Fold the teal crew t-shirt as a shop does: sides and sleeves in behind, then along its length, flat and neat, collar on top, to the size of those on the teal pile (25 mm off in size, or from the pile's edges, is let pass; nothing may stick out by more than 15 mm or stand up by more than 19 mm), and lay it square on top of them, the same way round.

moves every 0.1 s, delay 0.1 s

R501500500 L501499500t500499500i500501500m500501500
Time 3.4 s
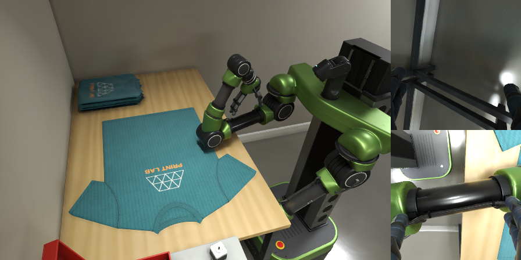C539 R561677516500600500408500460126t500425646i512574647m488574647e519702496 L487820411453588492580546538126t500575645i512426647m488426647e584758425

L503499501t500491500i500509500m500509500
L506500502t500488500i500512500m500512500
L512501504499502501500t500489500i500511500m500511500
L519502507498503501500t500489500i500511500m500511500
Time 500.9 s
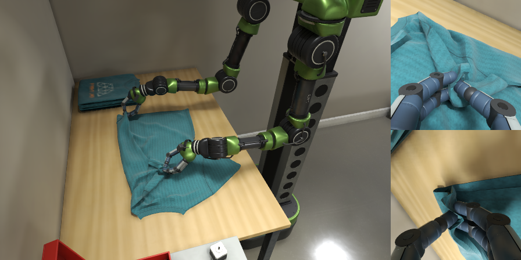C539 R412710544446581477584554494000t500495644i512505647m488504645e540677577 L473708449424556467449480584000t500505644i512493646m488493645e606680481

R498494500 L491487495501500498500
R496492499500500499500 L487481493501500498500
R495491498 L483477491501500497500
R494490498500500498500 L479474489501500497500
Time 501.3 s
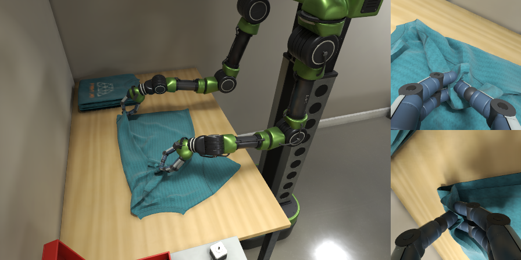C539 R410707544447582477585553494000t500495644i512505647m488504645e538677576 L468703447425558468449480584000t500505644i512493646m488493645e600681479

R494489498501500498500 L476472488502500496500
R493488498 L475472488502500496500
R492488498501500499500 L474472488502500496500
R492489498501500498500 L474473487501500497500
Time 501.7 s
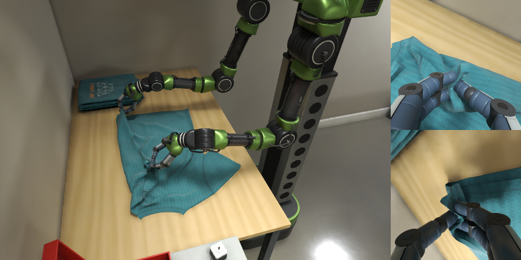C539 R408704543449583478585552494000t500495644i512505647m488504645e536676576 L460694443428562469448481583000t500505644i512493646m488493645e591680475

R492490498 L473473487501500497500
R492490498501500498500 L472474487502500496500
R493491498 L471475487502499496500
R492490498501500498500 L471477487502500496500
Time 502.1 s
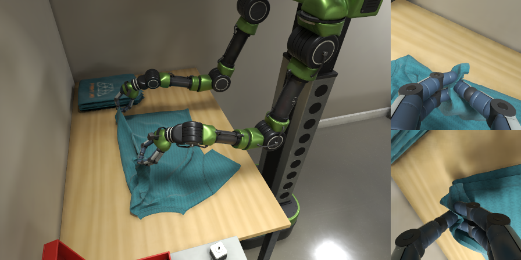C539 R405701542451584479587550495000t500495644i512505647m488504645e532674575 L450685438431566470447481583000t500505644i512494646m488493645e578678470

R492490498501500498500 L470477487502500495500
R492490498501500498500 L470477487502500495500
R492491498501500498500 L469478487502500494500
R492492498501500498500 L468479487503500494500
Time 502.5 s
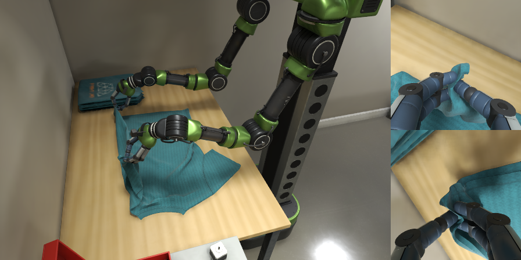C539 R402698541453586480588547495000t500495644i512505647m488504645e527673573 L439678434435570472446483582000t500505644i512494646m488493645e563673464

R491491498501500498500 L467479487503500494500
R491491498501500498500 L466480487503500495500
R491492498501500498500 L466481487502500495500
R491493499501500497500 L467483488502500495500
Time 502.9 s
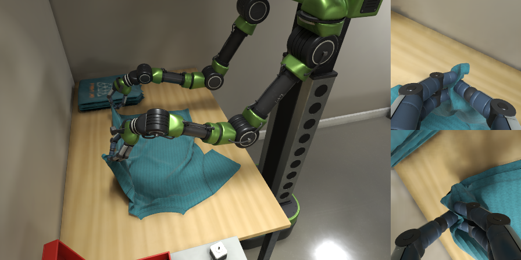C539 R398696540455587481589545496000t500495644i512505647m488504645e522670572 L427671429440576475445484582000t500505644i512494646m488493645e548664459

R492493499 L469484489502500495500
R493494499 L474487491502500496500
R495495499501500499500 L479489492
R497496500 L486492495501500498500
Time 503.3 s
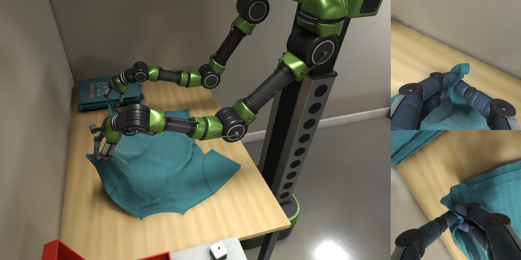C539 R395694540457588481590543496000t500495644i512505647m488504645e518668571 L416667425445580476444485581000t500505644i512494646m488493645e535652454

R499497500 L492494496
hold
L499498500
hold
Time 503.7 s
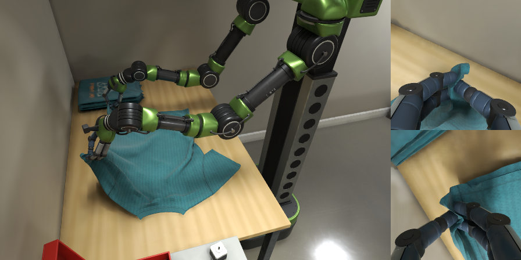C539 R394693540458589482591542497000t500495644i512505647m488504645e517667571 L413665424446581477443486581000t500505644i512494646m488493645e531647452

hold
L501499500
hold
L502499500
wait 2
L503500501
R502500501 L505502502500500501500
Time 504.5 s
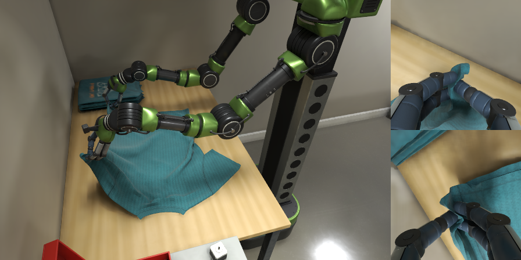C539 R394693540458589482591542497000t500495644i512505647m488504645e517667571 L413665424446581477443486581000t500505644i512494646m488493645e531647452

R503500501 L507503502499500502500
R505500502 L509505503
R506500502499500500500 L511507504499500502500
R506502502 L513509504499500502500
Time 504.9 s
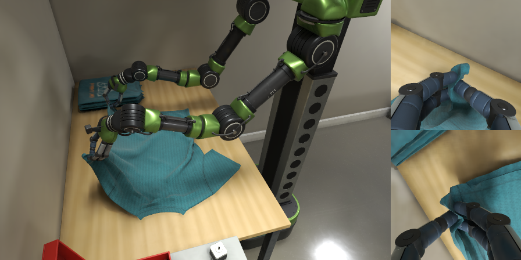C539 R395693540458589482590542497000t500495644i512505647m488504645e517667571 L415666424445580476444485581000t500505644i512494646m488493645e533650453

R506502502 L515510505499500503500
R506502502 L516510505499500503500
R507502502500500501500 L517512506499500503500
R508503502 L518512506498500503500
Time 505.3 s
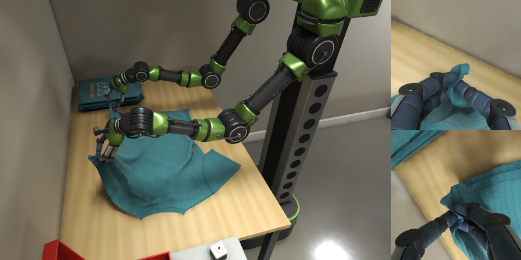C539 R397694541458589481591542496000t500495644i512505647m488504645e520669572 L420671426442578475444484582000t500505644i512494646m488493645e540657455

R508504502499500502500 L519513506498500503500
R508505502 L520513506498500504500
R508505503499500502500 L521514506498500504500
R508506503499500502500 L521515507498500504500
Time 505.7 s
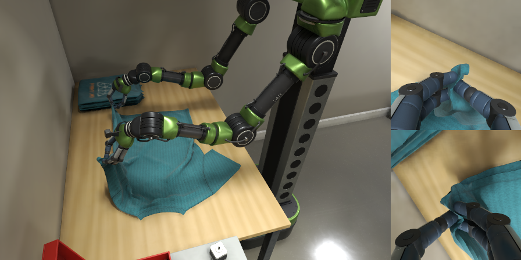C539 R399696541456588481590544496000t500495644i512505647m488504645e523671573 L426675428439575474445484582000t500505644i512494646m488493645e548664459

R508507502499500502500 L522516507498500504500
R508507502499499502500 L522516507499500504500
R508508502499499502500 L522516507499500504500
R508508502499500502500 L522516507498500504500
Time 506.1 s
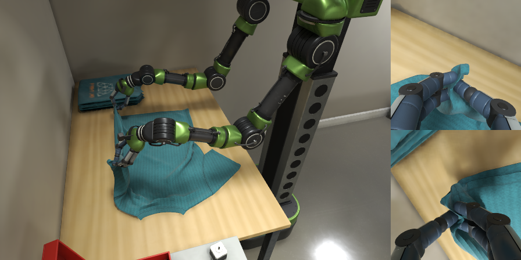C539 R402699542454587480589546496000t500495644i512505647m488504645e526672573 L432680430436571472446483582000t500505644i512494646m488493645e555669461

R508508502499500502500 L522517507498500504500
R509508502499500502500 L522517507498500504500
R508507502499500502500 L522517507499500504500
R508507502499500502500 L521518507499500504500
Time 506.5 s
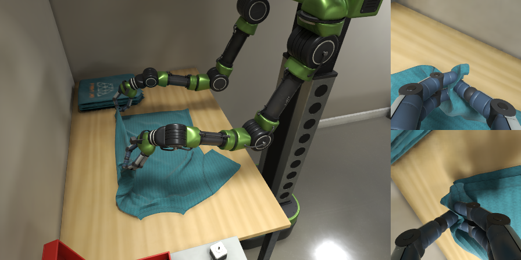C539 R404702543452585478588548495000t500495644i512505647m488504645e530674574 L440686433432568471446482583000t500505644i512494646m488493645e565674465

R508507502499500502500 L521517507498500504500
R508506503499500502500 L520518507498500504500
R507506503500500502500 L520518507498500504500
R508507502500500502500 L520518507499500503500
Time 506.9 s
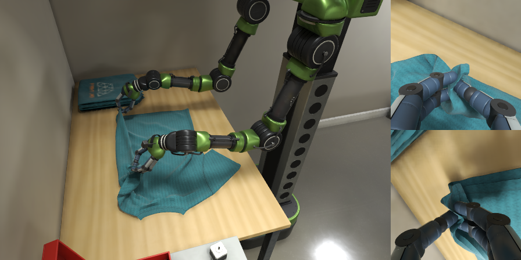C539 R407704543450584477587550495000t500495644i512505647m488504645e533675575 L447693435429564469447482583000t500505644i512494646m488493645e575677469

R507506502499500502500 L520519507499500503500
R508507502499500502500 L520519506499500503500
R508507502499500502500 L520519506498500504500
R507506502 L519518506498500504500
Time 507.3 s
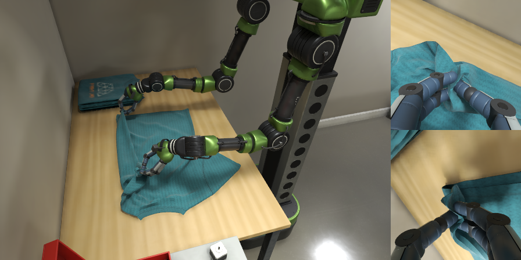C539 R409707544449583477585552494000t500495644i512505647m488504645e537676576 L454700437427561469448481583000t500505644i512494646m488493645e584679472

R506505502 L517516505
R505504502499500501500 L514514504499500503500
R505504501 L512512504
R504503501500500501500 L509508503
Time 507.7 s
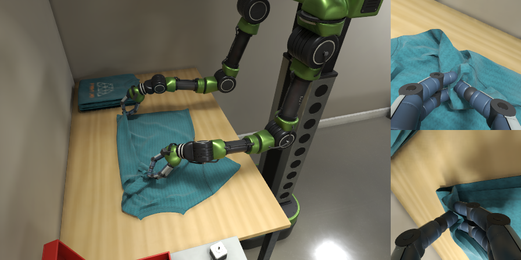C539 R411709545447582476585553494000t500495644i512505647m488504645e539677577 L460706439425557467449480584000t500505644i512494646m488493645e591680475

R503501501500500501500 L506505502
hold
L501501501500500501500
L501500500
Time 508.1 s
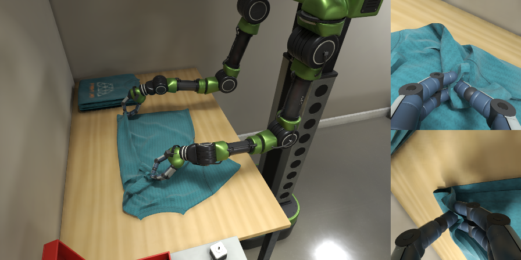C539 R412710545447581476584554494000t500495644i512505647m488504645e541677577 L462708440424556467449480584000t500505644i512494646m488493645e593681476

hold
L501499500
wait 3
R502499500 L503499501 B501500500
R505499501 L505499501 B504500500
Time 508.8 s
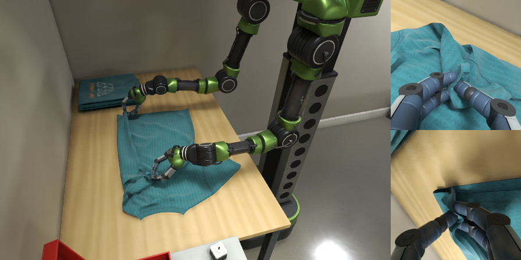C539 R412710545447581476584554494000t500495644i512505647m488504645e541677577 L462708440424556467449480584000t500505644i512494646m488493645e594681476

R507500502 L508499502 B507500500
R509500503 L509500503 B509500500
R511500504 L512500504 B510500499
R514499504 L515500505 B512501499
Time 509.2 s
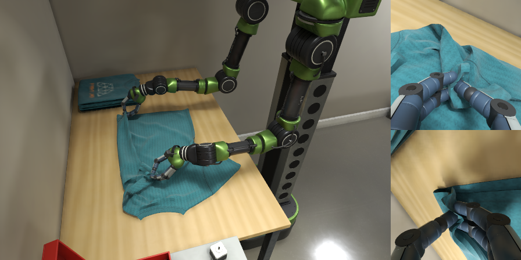C539 R411710545447581476584554494000t500495644i512505647m488504645e540678577 L461708440424556467449480584000t500505644i512494646m488493645e593681476

R517499505 L517499505 B514501500
R518499505 L518499505 B515500500
R518499505 L518499505 B515500499
R518500506 L518499506 B515500499
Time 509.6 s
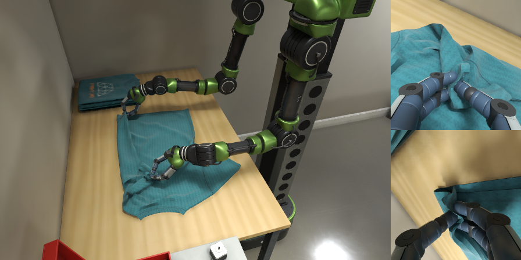C539 R411710545446581476584554494000t500495644i512505647m488504645e540679576 L461708440424556467449480584000t500505644i512494646m488493645e593681476

R517499506 L518499506 B515501500
R516499505 L517500505 B514501500
R515499504 L515500504 B512500499
R514499504 L514500504 B510500499
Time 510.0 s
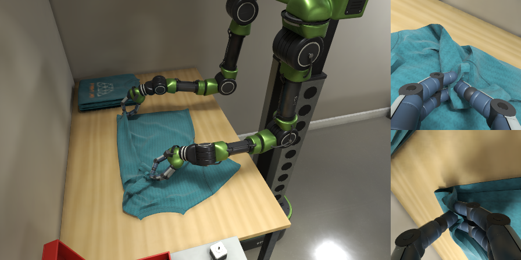C539 R411710545446581476584554493000t500495644i512505647m488504645e540680576 L461708440424556468450480584000t500505644i512494646m488493645e592680477

R511499504 L511499504 B508500500
R509499503 L509499503 B506500500
L506499501 B504500500
L503499501
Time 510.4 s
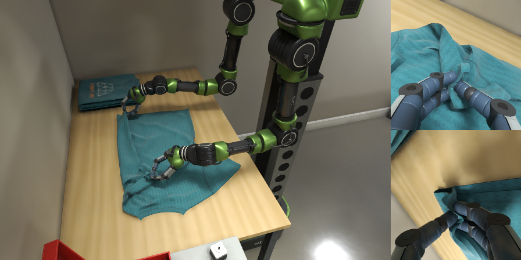C539 R411710545446581476584554493000t500495644i512505647m488504645e540680576 L461708440424556468450480584000t500505644i512494646m488493645e593680477

hold
hold
L500498500
R500498500 L499496499
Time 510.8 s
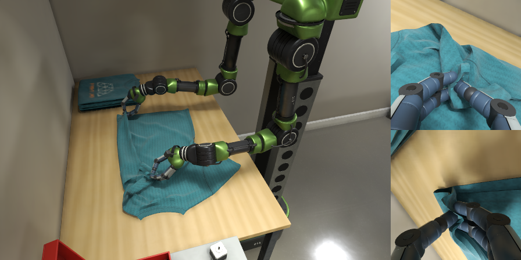C539 R412710545446581476584554493000t500495644i512505647m488504645e540680576 L461708440423556468450480584000t500505644i512494646m488493645e593680477

R498496499 L497492499501500499500
R497494499500500499500 L495488498501500498500
R496493499501500499500 L492483497501500497500
R496491499501500499500 L490480497501500497500
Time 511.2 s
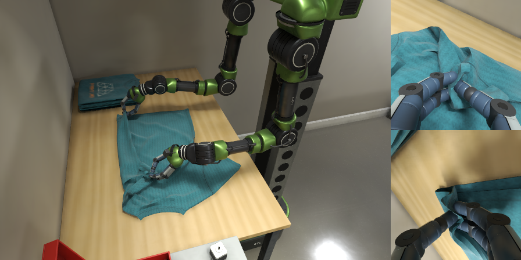C539 R411709545447581476584553493000t500495644i512505647m488504645e539680575 L460706439424557468449480584000t500505644i512494646m488493645e591680476

R495490498501500499500 L487477496501500496500
R494489498501500499500 L485476496502500496500
R493490498501500498500 L484475495502500495500
R493490498 L483475494502500495500
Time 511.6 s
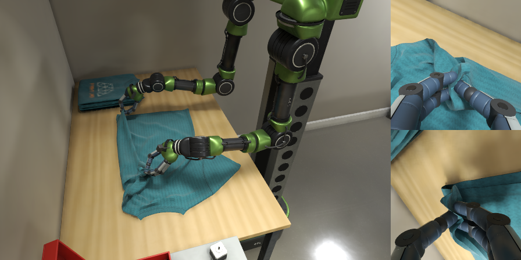C539 R409706544448582477585552494000t500495644i512505647m488504645e535680574 L455698438427561469448481583000t500505644i512494646m488493645e583681473

R493490498501500498500 L482475494502499496500
R494490498 L481477494502499496500
R493490498501500499500 L481478494502500496500
R493491498501500499500 L480478494502500495500
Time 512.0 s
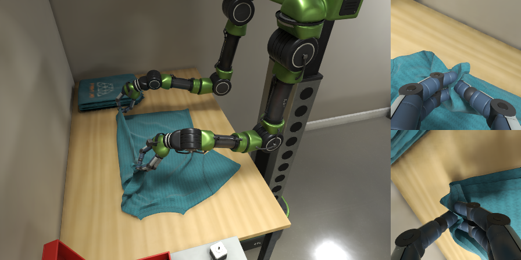C539 R406703543450584478586550495000t500495644i512505647m488504645e532680574 L449691436430565470447481583000t500505644i512494646m488493645e575681470

R493491498501500498500 L480478493502500495500
R493491498501500498500 L478478493502500495500
R493491498501500497500 L477479493502500495500
R493491498 L475478492502500495500
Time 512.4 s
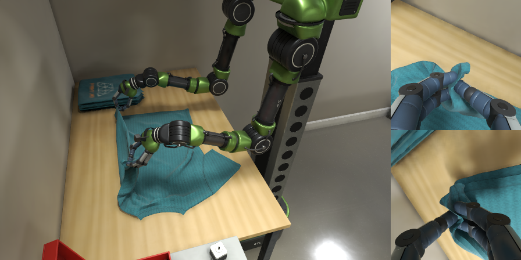C539 R403700542452585479587548495000t500495644i512505647m488504645e527679572 L441682433435571472446483582000t500505644i512494646m488493645e559678463

R493490498501500498500 L473478492502500495500
R493490499501500497500 L472478491502500495500
R493490499501500497500 L471479491502500495500
R493491499501500497500 L471480490502500495500
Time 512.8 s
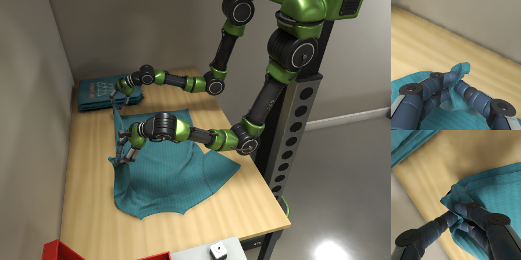C539 R400697542454587480589546496000t500495644i512505647m488504645e523678571 L432676431439575474445484582000t500505644i512494646m488493645e549674459

R493492498501500498500 L472482491502500495500
R493493498501500498500 L473484491503500495500
R492494498501500498500 L473487492503500495500
R492495498501500497500 L474490492502500495500
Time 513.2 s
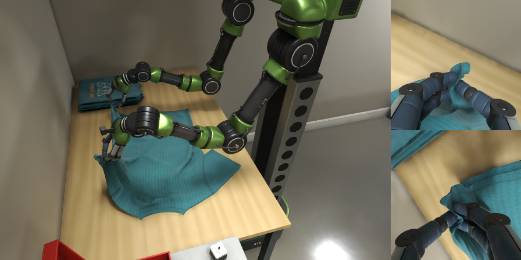C539 R398694541457588481590543496000t500495644i512505647m488504645e519676570 L422670427444579476444485581000t500505644i512494646m488493645e535667454

R492497498502500497500 L476494493502500496500
R492499498502500497500 L478499494501500497500
R492501498502500497500 L480505494501500498500
R491502498501500497500 L480509495
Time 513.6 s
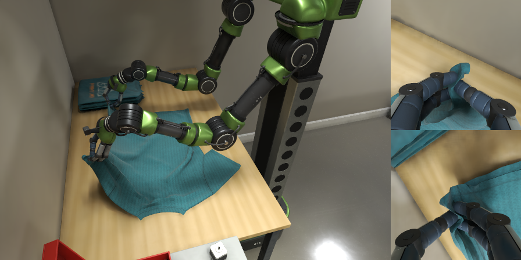C539 R394694540461591483592539497000t500495644i512505647m488504645e513674569 L412668424449583478443487581000t500505644i512494646m488493645e524659450

R491504498501500497500 L481514495501500499500
R491506498501500497500 L481517496501500499500
R491507498502500497500 L482520496501500498500
R491508498502500497500 L484522496
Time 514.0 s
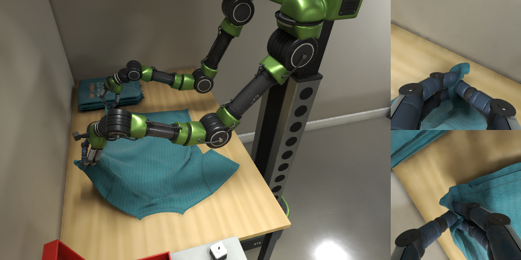C539 R391696539464592485593536498000t500495644i512505647m488504645e508672567 L404674423451585479443487581000t500505644i512494646m488493645e519654449

R491507498501500497500 L486523496500500499500
R492508498501500497500 L488523497500500499500
R492507498501500497500 L489522498
R493507498501500497500 L491523499
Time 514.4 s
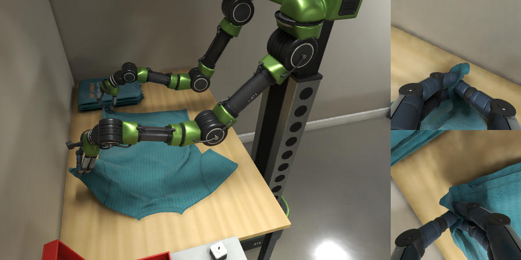C539 R387699539468594486595532498000t500495644i512505647m488504645e504670566 L399682421453586479442488581000t500505644i512494646m488493645e516651448

R493507498501500498500 L492524499
R493508498501500498500 L493526499
R494509498501500498500 L493527498
R493508498501500498500 L494528499
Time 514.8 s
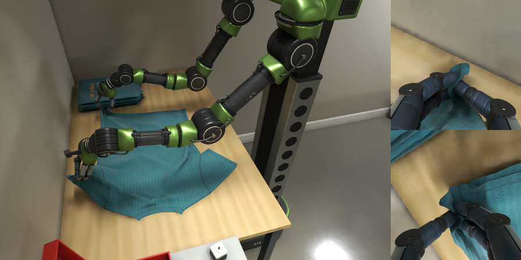C539 R385702538471595488596529499000t500495644i512505647m488504645e500668565 L396692420453586479442488581000t500505644i512494646m488493645e514649447

R494508498 L495528499
R495508499501500498500 L497527500
R496506499 L498522500
R497504499 L499518500
